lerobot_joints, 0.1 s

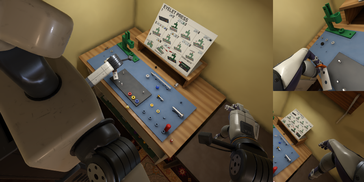R joints -38 69 63 134 86 -61 8, 420 -361 484, 32 12 -94, 88 32 34, 96, tips 15 -12 123, 21 106 124, 4 106 125, -13 107 122, -28 104 102. L joints -1 3 -5 111 -34 -97 68, 440 309 125, 1 2 -100, -32 -95 -2, 1, tips 14 -36 125, 24 -50 126, 6 -54 125, -10 -43 56, -22 -42 51. Torso joints 831. Base. Camera 71 -275 961, 38 36 -86, 74 -67 5
{"right_j1.pos": -37.7, "right_j2.pos": 68.6, "right_j3.pos": 62.6, "right_j4.pos": 134.2, "right_j5.pos": 85.8, "right_j6.pos": -61.2, "right_j7.pos": 8.1, "right_grip.pos": 100, "right_thumb_x.pos": 15.0, "right_thumb_y.pos": -12.1, "right_thumb_z.pos": 123.0, "right_index_x.pos": 21.1, "right_index_y.pos": 105.7, "right_index_z.pos": 124.2, "right_middle_x.pos": 4.0, "right_middle_y.pos": 106.4, "right_middle_z.pos": 125.3, "right_ring_x.pos": -12.5, "right_ring_y.pos": 106.8, "right_ring_z.pos": 121.6, "right_little_x.pos": -28.1, "right_little_y.pos": 104.4, "right_little_z.pos": 102.2, "left_j1.pos": -1.2, "left_j2.pos": 2.9, "left_j3.pos": -4.6, "left_j4.pos": 110.7, "left_j5.pos": -34.3, "left_j6.pos": -97.1, "left_j7.pos": 68.1, "left_grip.pos": 1, "left_thumb_x.pos": 14.4, "left_thumb_y.pos": -36.0, "left_thumb_z.pos": 124.7, "left_index_x.pos": 23.6, "left_index_y.pos": -50.4, "left_index_z.pos": 125.6, "left_middle_x.pos": 6.4, "left_middle_y.pos": -54.1, "left_middle_z.pos": 125.1, "left_ring_x.pos": -10.1, "left_ring_y.pos": -43.2, "left_ring_z.pos": 55.8, "left_little_x.pos": -21.9, "left_little_y.pos": -41.5, "left_little_z.pos": 51.0, "t1.pos": 830.8, "forward.pos": 0.0, "left.pos": 0.0, "turn_left.pos": 0.0}

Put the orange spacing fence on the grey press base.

{"right_j1.pos": -37.7, "right_j2.pos": 68.5, "right_j3.pos": 62.6, "right_j4.pos": 134.2, "right_j5.pos": 85.9, "right_j6.pos": -61.1, "right_j7.pos": 8.0, "right_grip.pos": 100, "right_thumb_x.pos": 14.9, "right_thumb_y.pos": -12.0, "right_thumb_z.pos": 123.1, "right_index_x.pos": 21.1, "right_index_y.pos": 105.6, "right_index_z.pos": 124.3, "right_middle_x.pos": 3.9, "right_middle_y.pos": 106.3, "right_middle_z.pos": 125.3, "right_ring_x.pos": -12.6, "right_ring_y.pos": 106.7, "right_ring_z.pos": 121.6, "right_little_x.pos": -28.1, "right_little_y.pos": 104.3, "right_little_z.pos": 102.2, "left_j1.pos": 2.1, "left_j2.pos": -1.5, "left_j3.pos": -8.1, "left_j4.pos": 103.4, "left_j5.pos": -40.5, "left_j6.pos": -104.3, "left_j7.pos": 82.5, "left_grip.pos": 0, "left_thumb_x.pos": 18.8, "left_thumb_y.pos": -52.4, "left_thumb_z.pos": 119.1, "left_index_x.pos": 22.4, "left_index_y.pos": -46.5, "left_index_z.pos": 123.7, "left_middle_x.pos": 5.5, "left_middle_y.pos": -48.2, "left_middle_z.pos": 121.9, "left_ring_x.pos": -10.4, "left_ring_y.pos": -42.6, "left_ring_z.pos": 55.8, "left_little_x.pos": -21.4, "left_little_y.pos": -41.0, "left_little_z.pos": 51.5, "t1.pos": 830.7, "forward.pos": 0.0, "left.pos": 0.0, "turn_left.pos": 0.0}
